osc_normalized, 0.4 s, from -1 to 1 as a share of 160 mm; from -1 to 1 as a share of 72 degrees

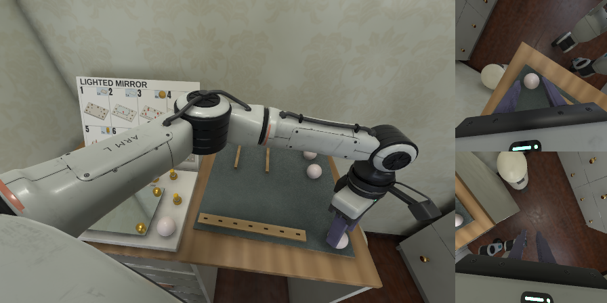R 356 -384 923, 0 0 -100, -35 -94 0, 27. L 441 -130 877, -7 -12 -99, -86 51 0, 58. Base. Head 26 44. Camera 144 36 1344, 65 31 -70, 44 -90 0

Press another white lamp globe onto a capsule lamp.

[0.000, 0.000, 0.000, 0.000, 0.000, 0.000, 0.57, 0.000, 0.000, -0.069, 0.000, 0.000, 0.000, 0.72, 0.000, 0.000, 0.000, 0.000, 0.000]
